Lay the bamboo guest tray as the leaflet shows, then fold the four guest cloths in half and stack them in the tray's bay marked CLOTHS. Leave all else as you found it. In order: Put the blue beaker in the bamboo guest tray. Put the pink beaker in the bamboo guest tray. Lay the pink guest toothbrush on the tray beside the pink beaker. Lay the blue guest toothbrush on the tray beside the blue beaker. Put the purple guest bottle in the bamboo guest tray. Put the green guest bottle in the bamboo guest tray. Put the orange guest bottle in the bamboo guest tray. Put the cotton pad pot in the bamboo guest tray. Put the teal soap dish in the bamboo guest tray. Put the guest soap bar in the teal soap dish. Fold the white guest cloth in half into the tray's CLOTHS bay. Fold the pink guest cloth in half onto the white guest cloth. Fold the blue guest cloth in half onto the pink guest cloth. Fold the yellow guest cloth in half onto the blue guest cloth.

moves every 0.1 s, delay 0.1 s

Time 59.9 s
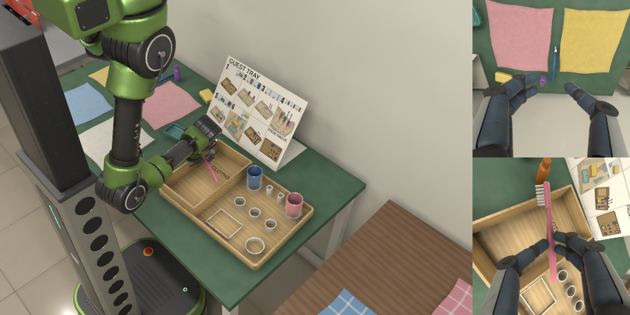C546 R474787529521582553586459530006t500488645i512511646m488511646e424721438 L405757683500600500435500576040t500529646i512472646m488472646e386713590

R544492519516514498500
R541491512516514498500
R539490506517515498500
R538489501517515498500
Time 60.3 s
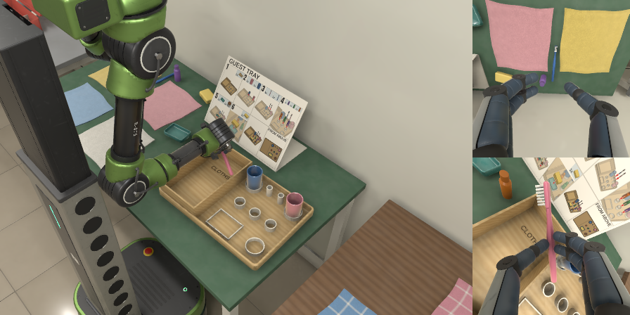C546 R487784535530573562588454512006t500488645i512511646m488511646e424722443 L406757683500600500435500576040t500529646i512472646m488472646e386713590

R537490498517516498500
R537489497517516498500
R536489496517516498500
R537489496518516498500
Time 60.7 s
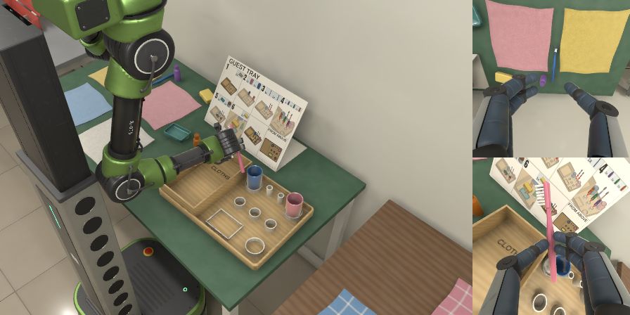C546 R501780535544558569587453484006t500488645i512511646m488511646e421722448 L405757683500600500435500576040t500529646i512472646m488472646e386713590

R537489497518516498500
R537490497518516498500
R536489497517516498500
R536489497517516498500
